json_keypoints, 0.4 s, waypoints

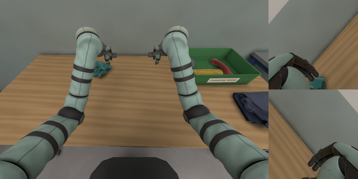R 614 -116 210, 14 1 -99, 99 8 14, 24, tips 13 21 104, 18 58 105, 3 58 105. L 610 133 209, 14 -1 -99, -99 6 -14, 24, tips 13 -21 104, 18 -57 105, 3 -58 105. Base. Head 0 43. Camera 153 1 541, 62 0 -79, 0 -100 0
{"right": {"points": [597.4, -116.6, 329.2, 592.3, -117.4, 207.3, 635.9, -113.8, 213.4], "thumb": [12.7, 21.2, 104.3], "index": [17.6, 57.8, 105.0], "middle": [3.3, 58.0, 105.0]}, "left": {"points": [593.5, 134.2, 328.1, 588.7, 134.5, 206.2, 632.2, 132.0, 212.4], "thumb": [12.8, -21.1, 104.1], "index": [17.6, -57.3, 104.9], "middle": [3.3, -58.2, 104.9]}, "base": [0.0, 0.0, 0.000], "head": [-0.001, 0.752]}

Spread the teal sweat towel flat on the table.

{"right": {"points": [597.9, -116.7, 328.9, 592.7, -117.2, 207.0, 636.3, -113.6, 213.1], "index": [17.9, 57.9, 105.0], "middle": [3.4, 58.8, 104.8]}, "left": {"points": [593.9, 134.0, 327.8, 588.9, 134.6, 205.9, 632.6, 132.1, 212.1], "thumb": [12.6, -20.7, 104.1], "middle": [3.5, -59.1, 104.8]}, "base": [-2.2, 113.4, 0.005]}
